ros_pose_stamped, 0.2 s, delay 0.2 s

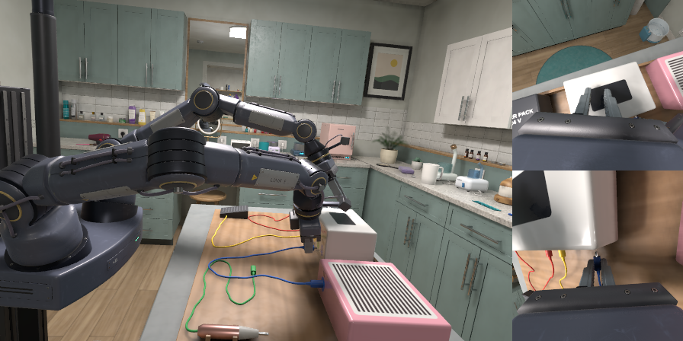R 660 -12 905, 16 40 -90, 4 -91 -40, 12. L 763 96 1013, 54 -19 -82, -33 -94 0, 24. Base. Camera 507 -807 1249, 0 98 -19, 100 1 8
right_pose: {position: {x: 0.6604, y: -0.0119, z: 0.9052}, orientation: {x: -0.975, y: -0.004, z: -0.083, w: 0.207}}
right_gripper: {position: 0.0117}
left_pose: {position: {x: 0.7626, y: 0.0961, z: 1.0133}, orientation: {x: 0.940, y: -0.159, z: 0.297, w: 0.051}}
left_gripper: {position: 0.0236}
base: {forward: 0.0000, left: 0.0000, turn_left: 0.000}

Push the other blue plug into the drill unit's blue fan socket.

right_pose: {position: {x: 0.6647, y: -0.0120, z: 0.9009}, orientation: {x: -0.975, y: -0.005, z: -0.085, w: 0.206}}
right_gripper: {position: 0.0000}
left_pose: {position: {x: 0.7624, y: 0.0967, z: 0.9814}, orientation: {x: 0.940, y: -0.159, z: 0.297, w: 0.051}}
